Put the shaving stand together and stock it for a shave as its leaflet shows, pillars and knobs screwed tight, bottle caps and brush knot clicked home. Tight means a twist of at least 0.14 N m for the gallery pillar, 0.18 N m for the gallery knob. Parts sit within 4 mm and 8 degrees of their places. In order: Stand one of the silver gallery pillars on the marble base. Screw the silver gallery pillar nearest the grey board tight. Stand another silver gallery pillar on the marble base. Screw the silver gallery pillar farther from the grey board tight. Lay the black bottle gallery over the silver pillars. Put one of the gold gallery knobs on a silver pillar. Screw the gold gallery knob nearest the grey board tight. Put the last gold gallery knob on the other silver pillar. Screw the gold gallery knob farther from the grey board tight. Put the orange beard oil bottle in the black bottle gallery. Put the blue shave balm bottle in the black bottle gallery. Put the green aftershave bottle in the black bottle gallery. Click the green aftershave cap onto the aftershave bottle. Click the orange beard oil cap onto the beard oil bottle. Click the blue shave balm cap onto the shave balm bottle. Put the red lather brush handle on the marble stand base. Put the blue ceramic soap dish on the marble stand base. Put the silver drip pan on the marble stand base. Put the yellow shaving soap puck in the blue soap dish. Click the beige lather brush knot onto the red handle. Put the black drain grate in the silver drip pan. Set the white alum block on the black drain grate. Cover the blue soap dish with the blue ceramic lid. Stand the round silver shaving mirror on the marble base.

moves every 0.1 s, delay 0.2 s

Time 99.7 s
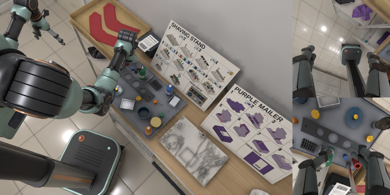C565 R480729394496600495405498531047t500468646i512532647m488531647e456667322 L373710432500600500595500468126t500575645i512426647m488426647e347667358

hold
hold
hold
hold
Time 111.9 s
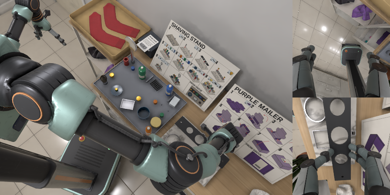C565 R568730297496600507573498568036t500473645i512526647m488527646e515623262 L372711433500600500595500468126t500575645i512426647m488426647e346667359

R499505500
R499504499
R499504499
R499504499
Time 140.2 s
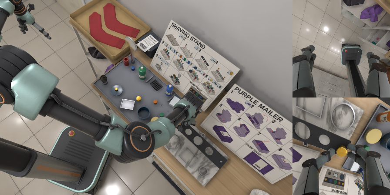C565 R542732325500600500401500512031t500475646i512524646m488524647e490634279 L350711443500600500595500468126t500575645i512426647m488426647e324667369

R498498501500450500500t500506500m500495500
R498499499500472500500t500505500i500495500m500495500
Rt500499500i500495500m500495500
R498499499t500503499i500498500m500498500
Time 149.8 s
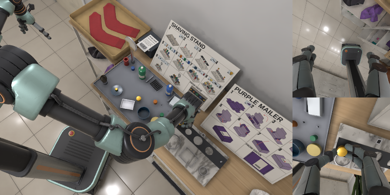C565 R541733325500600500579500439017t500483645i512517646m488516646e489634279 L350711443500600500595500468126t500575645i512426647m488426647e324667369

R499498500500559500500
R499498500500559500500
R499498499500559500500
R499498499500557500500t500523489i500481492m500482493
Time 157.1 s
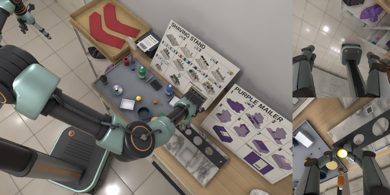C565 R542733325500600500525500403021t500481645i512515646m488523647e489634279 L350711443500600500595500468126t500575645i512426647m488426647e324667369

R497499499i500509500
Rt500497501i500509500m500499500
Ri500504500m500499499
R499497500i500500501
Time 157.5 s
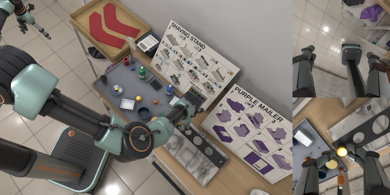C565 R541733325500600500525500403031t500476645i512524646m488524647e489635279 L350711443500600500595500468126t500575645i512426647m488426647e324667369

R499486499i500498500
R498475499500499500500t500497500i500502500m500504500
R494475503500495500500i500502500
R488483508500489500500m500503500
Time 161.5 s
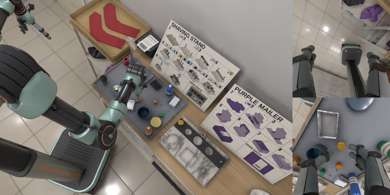C565 R489741364501600500502500600037t500472646i512526647m488527647e459663292 L350711443500600500595500468126t500575645i512426647m488426647e324667369

R498518498500500501500
R498517499
R499511500
R500505500
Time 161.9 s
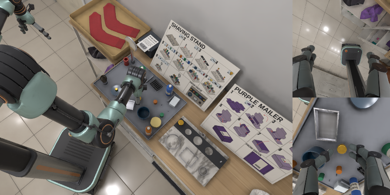C565 R489748364499600500502500600037t500472646i512526647m488527647e457665295 L350711443500600500595500468126t500575645i512426647m488426647e324667369

hold
R499500499
hold
hold
Rt500505500i500496500m500496500
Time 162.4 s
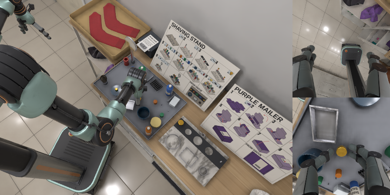C565 R489750364500600500502500600037t500472646i512526647m488527647e457665296 L350711443500600500595500468126t500575645i512426647m488426647e324667369

Rt500506500i500495500m500495500
Ri500495500m500495500
Rt500506500i500495500m500495500
Rt500506500i500495500m500495500
Rt500506500i500495500m500495500
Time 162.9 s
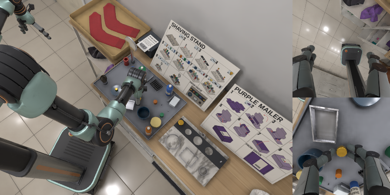C565 R489750364500600500502500600026t500479646i512521647m488522647e457665296 L350711443500600500595500468126t500575645i512426647m488426647e324667369

Rt500500499i500495500m500495500
Rt500506498i500496499m500496499
Rt500516493i500489496m500489496
Rt500526488i500483492m500483493
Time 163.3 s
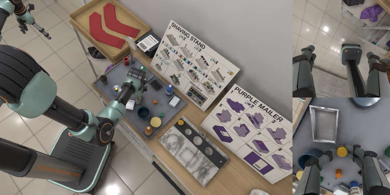C565 R489750364500600500502500600021t500480646i512518647m488518647e457665296 L350711443500600500595500468126t500575645i512426647m488426647e324667369

R500497499t500527486i500480491m500481492
R501487499500498500500m500480492
R506477497500495500500t500525487
R519471493501487500500t500525488
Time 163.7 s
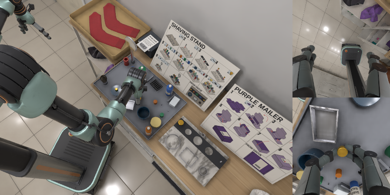C565 R489748364500600500501500600017t500484645i512517646m488518647e458665295 L350711443500600500595500468126t500575645i512426647m488426647e324667369

R533470489501478500500i500479491m500480491
R544473487501470500500
R547479487501467500500
R548484486501464500500
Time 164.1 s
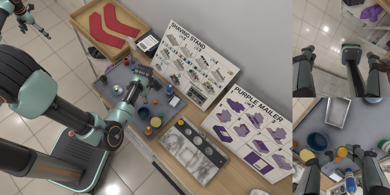C565 R501736360500600501472499596017t500484645i512517646m488518646e470657289 L350711443500600500595500468126t500575645i512426647m488426647e324667369

R548486485500462500500
R548488485500462500500
R548489486501463500500
R550490485501464500500
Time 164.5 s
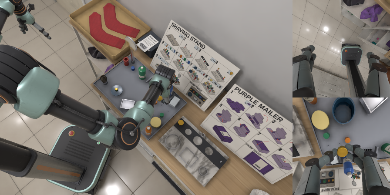C565 R522731355498600501427498569017t500483645i512517646m488518646e482648290 L350711443500600500595500468126t500575645i512426647m488426647e324667369

R550491485500468500500
R544492486500475500500
R534494489500483500500
R518496494
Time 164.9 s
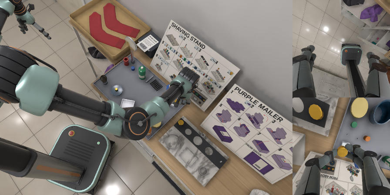C565 R543728349497600501405496530017t500483645i512517646m488518646e488643298 L350711443500600500595500468126t500575645i512426647m488426647e324667369

R505498498500497499500
hold
hold
R498498499
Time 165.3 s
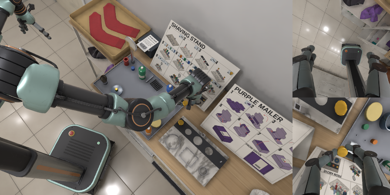C565 R548727347497600501403496523017t500484645i512517646m488518646e489642302 L350711443500600500595500468126t500575645i512426647m488426647e324667369

hold
B501497496
B503488483
B505474466
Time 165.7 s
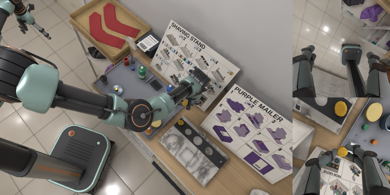C565 R548727347497600501403497523017t500484645i512517646m488518646e489642301 L350711443500600500595500468126t500575645i512426647m488426647e325667369

B507462450
B509452438
B509449434
B509450435
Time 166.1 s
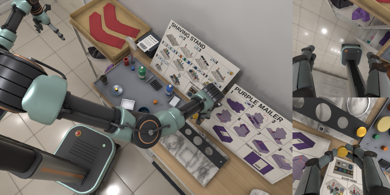C565 R565726320498600501407497536017t500484645i512517646m488518646e502642283 L382711442500600500589500455126t500575645i512426647m488426647e348667371

B507458444
B506468456
B503482474
hold
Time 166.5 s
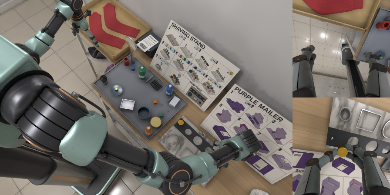C565 R585728282497600503414496551017t500483645i512517646m488518646e514642256 L425710432499600500581501441126t500575645i512426647m488426647e376667370

hold
hold
hold
hold
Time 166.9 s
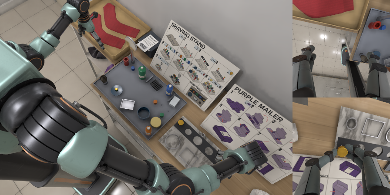C565 R584726279498600502415497552017t500484645i512517646m488518646e514642253 L426711432500600500580500440126t500575645i512426647m488426647e379667370

hold
hold
hold
hold
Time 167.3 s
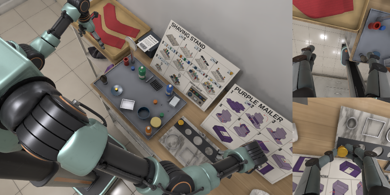C565 R585727278497600502415496552017t500484645i512517646m488518646e515642254 L427711431500600500580500440126t500575645i512426647m488426647e379667370

hold
R499492502
R500488504
R499489503
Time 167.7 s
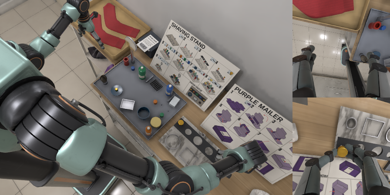C565 R584726279497600502415497552017t500484645i512517646m488518646e515641253 L427711432500600500580500440126t500575645i512426647m488426647e379667370

Rt500524489m500479491
hold
hold
hold
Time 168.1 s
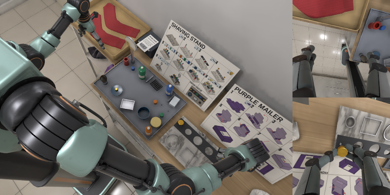C565 R585724280497600502415497552017t500483645i512517646m488517646e515641252 L427711432500600500580500440126t500575645i512426647m488426647e379667370

hold
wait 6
R498498499
hold
hold
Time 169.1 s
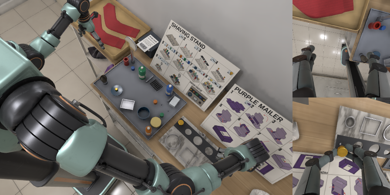C565 R585724280497600502415497552017t500483645i512517646m488517646e515641252 L427711432500600500580500440126t500575645i512426647m488426647e379667370

hold
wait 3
R500507499
R502515498
R501515499499500500500
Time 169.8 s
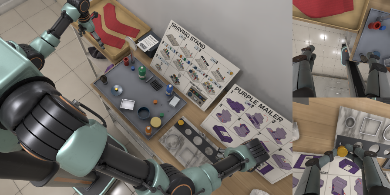C565 R585725280497600502415497552017t500483645i512517646m488517646e515641253 L427711432500600500580500440126t500575645i512426647m488426647e379667370

R499509500
R498506500
R498505499
R498504500
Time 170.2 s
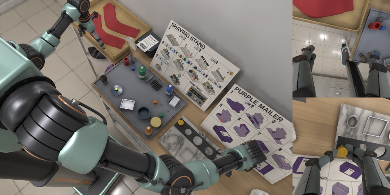C565 R585730279497600501415497552017t500483645i512517646m488517646e515643258 L427711432500600500580500440126t500575645i512426647m488426647e379667370

R498504500
hold
hold
R498500499500523500500
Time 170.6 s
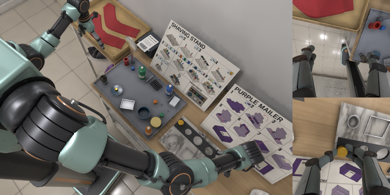C565 R585732279497600501415497552017t500483645i512517646m488517646e515643260 L427711432500600500580500440126t500575645i512426647m488426647e379667370

R497500499500546500500
R497499499500556500500
R496500499501556500500
R496500500501556499500
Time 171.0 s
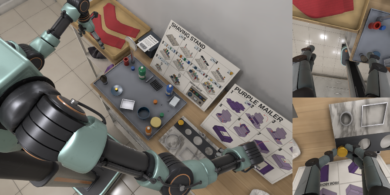C565 R585732279498600502452497588017t500483645i512517646m488517646e515643258 L427711432500600500580500440126t500575645i512426647m488426647e379667370

R496499500500556500500
R496499500500555500500
R496500501500556500500
R496499501501556500500
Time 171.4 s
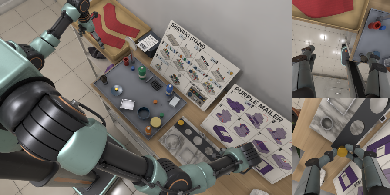C565 R584732279501600503531497595017t500483645i512517646m488517646e513644255 L427711432500600500580500440126t500575645i512426647m488426647e379667370

R496499502501556500500
R497500502500556500500
R497500503500557500500
R497499503500557500500
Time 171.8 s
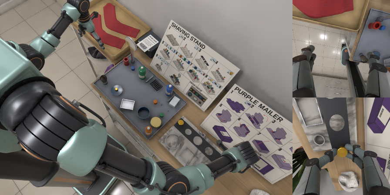C565 R584732280503600501590497543017t500483645i512517646m488517646e512644254 L427711432500600500580500440126t500575645i512426647m488426647e379667370

R498499503501556500500
R498500503501556500500
R498500503500559499500
R499499503500560500500
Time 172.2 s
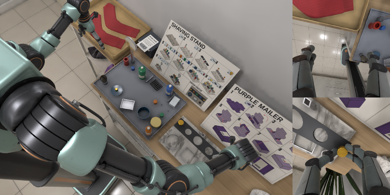C565 R584732280503600499593497463017t500483645i512517646m488517646e512645255 L427711432500600500580500440126t500575645i512426647m488426647e379667370

R499499502501559500500
R500500502501559500500
R500499502500559500500
R500499501500559500500
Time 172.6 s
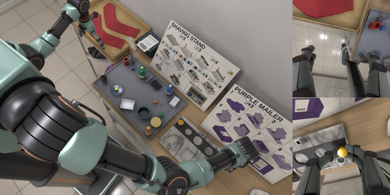C565 R585733281501600497532497405017t500483645i512517646m488517646e513645258 L427711432500600500580500440126t500575645i512426647m488426647e379667370

R500500501500560499500
R500500500500560499500
R500499500500560500500
R500499500501552500500t500516494i500486495m500486495
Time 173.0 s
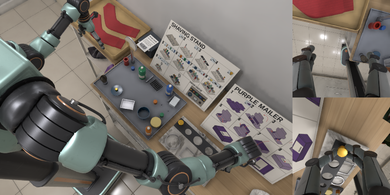C565 R585733280499600497449497414017t500483645i512517646m488517646e515644261 L427711432500600500580500440126t500575645i512426647m488426647e379667370

R499499500500531500500t500504499i500497499m500497499
R499499501500511500500t500499500i500501500m500501500
R499499501t500498500i500502500m500502500
Rt500497500i500503500m500503500
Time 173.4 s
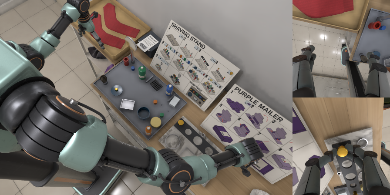C565 R585732280497600498414497449020t500482645i512519647m488519647e516644262 L427711432500600500580500440126t500575645i512426647m488426647e379667370

Rt500495500i500504500m500504500
Rt500495500i500504500m500504500
Rm500502500
R498498500500484500500
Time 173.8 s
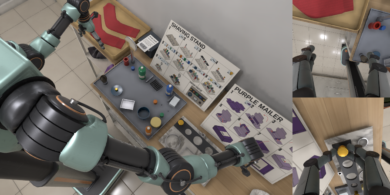C565 R586733281497600498414497449028t500478645i512523647m488523647e516644263 L427711432500600500580500440126t500575645i512426647m488426647e379667370

R497498500500460500500i500499500
R497498500500445499500i500499500
R497498500501439499500
R496498500501438500500
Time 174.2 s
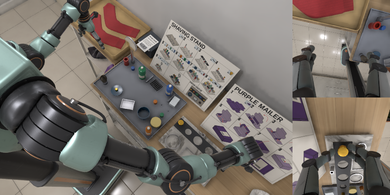C565 R585733281499600497447497415031t500476645i512524647m488524647e515644261 L427711432500600500580500440126t500575645i512426647m488426647e379667370

R496498500501439500500
R497498499501439500500
R497498499501441500500
R498498499501441501500
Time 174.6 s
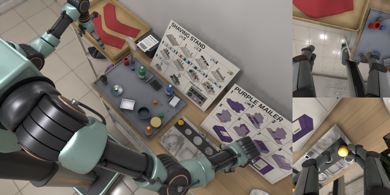C565 R584732281501600498532498405031t500476645i512523647m488524647e513645258 L427711432500600500580500440126t500575645i512426647m488426647e379667370

R498498498500442501500
R498498498500441501500
R498498498500441500500
R499498499500442500500
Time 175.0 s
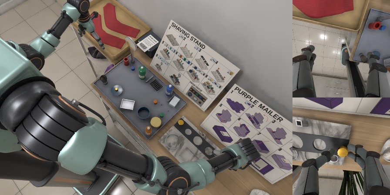C565 R584732280500600499593499462031t500476645i512523647m488524647e513644257 L427711432500600500580500440126t500575645i512426647m488426647e379667370

R499498499500443500500
R499498499500441501500
R499499498500442500500
R499499499500441500500
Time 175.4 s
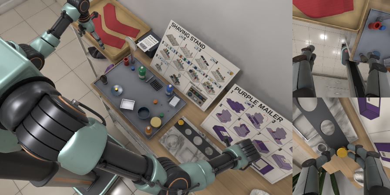C565 R584732280500600500590500544031t500476645i512523647m488524647e513644257 L427711432500600500580500440126t500575645i512426647m488426647e379667370

R499498499500442500500
R499498500500441500500
R499499499500442500500
R499499500500441500500
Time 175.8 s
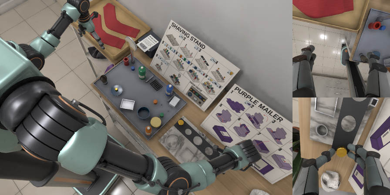C565 R584732280500600500526500597031t500476645i512523647m488524647e514644257 L427711432500600500580500440126t500575645i512426647m488426647e379667370

R500498500500443500500
R500498501500441500500
R499498501500441499500
R499499500500442499500t500502500i500498500m500498500
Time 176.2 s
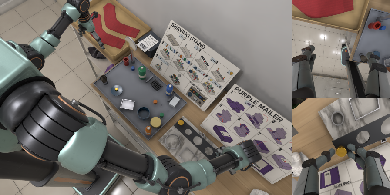C565 R585732280500600500445500583031t500476645i512523647m488524647e514644258 L427711432500600500580500440126t500575645i512426647m488426647e379667370

R499498499499442500500t500505500i500494500m500495500
R499498501500443500500m500495500
R498499501500456500500t500505500i500494500m500495500
R498499500500478500500t500501500i500497500m500495500
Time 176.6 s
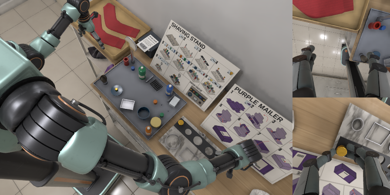C565 R585732280500600500401500514023t500479645i512520647m488520647e514644258 L427711432500600500580500440126t500575645i512426647m488426647e379667370

Ri500499500m500495500
Rt500501500i500498499m500499500
Rt500512496i500490497m500493498
R499499500500503499500t500520492i500485494m500488495
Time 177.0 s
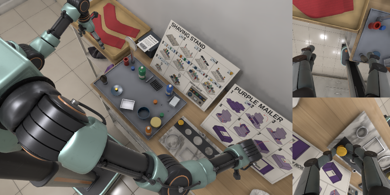C565 R585732280500600500400500495021t500479646i512519647m488517647e514644258 L427711432500600500580500440126t500575645i512426647m488426647e379667370

R499499500500521499500t500520491i500484494m500486494
R498498499500543500500t500519492i500483494
R498498499500555500500
R498498499500557500500t500520491m500486494
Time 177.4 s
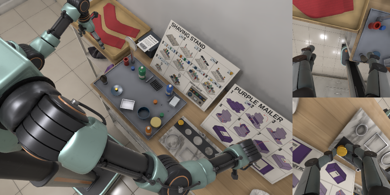C565 R585732280500600500403500526017t500482645i512517647m488516646e514644258 L427711432500600500580500440126t500575645i512426647m488426647e379667370

R497498499500558500500t500522490i500481493m500484494
R497498499500557500500t500525488i500479491m500483492
R497498499500558500500t500526487i500478491m500481492
R496498500500557499500
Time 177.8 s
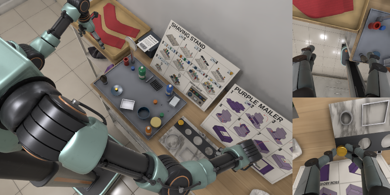C565 R585732280500600500454500589017t500482645i512517647m488515646e514644258 L427711432500600500580500440126t500575645i512426647m488426647e379667370

R496498500500558499500m500482492
R496498500500559500500
R496498501501558500500
R496498501500557500500
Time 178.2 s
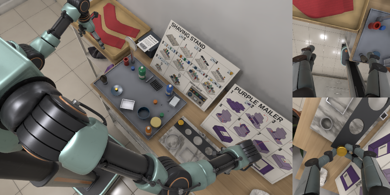C565 R585732279500600500536500593017t500482645i512517647m488515646e514644257 L427711432500600500580500440126t500575645i512426647m488426647e379667370

R496498502500557500500
R496498502500557500500
R497498502500557500500
R497498503500558500500
